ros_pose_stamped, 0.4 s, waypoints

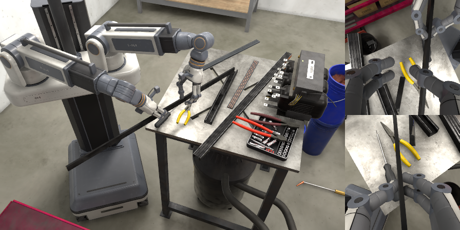R 369 338 99, -21 56 -80, 93 38 2, 0, tips 0 -11 145, 12 6 146, -12 6 146. L 380 439 161, 16 -32 -93, -89 -46 0, 22, tips 0 19 144, 12 -20 145, -12 -20 146. Camera 1232 178 1010, -67 16 -73, 25 97 -2
right_pose: {position: {x: 0.3695, y: 0.3385, z: 0.0987}, orientation: {x: -0.527, y: -0.788, z: -0.184, w: 0.257}}
right_gripper: {position: 0.0000}
right_thumb: {thumb_x: 0.0000, thumb_y: -0.0107, thumb_z: 0.1446}
right_index: {index_x: 0.0115, index_y: 0.0056, index_z: 0.1461}
right_middle: {middle_x: -0.0115, middle_y: 0.0060, middle_z: 0.1457}
left_pose: {position: {x: 0.3800, y: 0.4389, z: 0.1608}, orientation: {x: 0.840, y: -0.512, z: 0.154, w: 0.094}}
left_gripper: {position: 0.0219}
left_thumb: {thumb_x: 0.0000, thumb_y: 0.0192, thumb_z: 0.1436}
left_index: {index_x: 0.0115, index_y: -0.0200, index_z: 0.1454}
left_middle: {middle_x: -0.0115, middle_y: -0.0195, middle_z: 0.1455}

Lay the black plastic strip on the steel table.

right_pose: {position: {x: 0.2779, y: 0.3559, z: 0.0889}, orientation: {x: -0.525, y: -0.794, z: -0.167, w: 0.255}}
right_thumb: {thumb_x: 0.0000, thumb_y: 0.0113, thumb_z: 0.1326}
right_index: {index_x: 0.0115, index_y: -0.0142, index_z: 0.1352}
right_middle: {middle_x: -0.0115, middle_y: -0.0105, middle_z: 0.1373}
left_pose: {position: {x: 0.2502, y: 0.5195, z: 0.1460}, orientation: {x: 0.828, y: -0.544, z: 0.113, w: 0.074}}
left_gripper: {position: 0.0280}
left_thumb: {thumb_x: 0.0000, thumb_y: 0.0232, thumb_z: 0.1456}
left_index: {index_x: 0.0115, index_y: -0.0221, index_z: 0.1464}
left_middle: {middle_x: -0.0115, middle_y: -0.0215, middle_z: 0.1465}
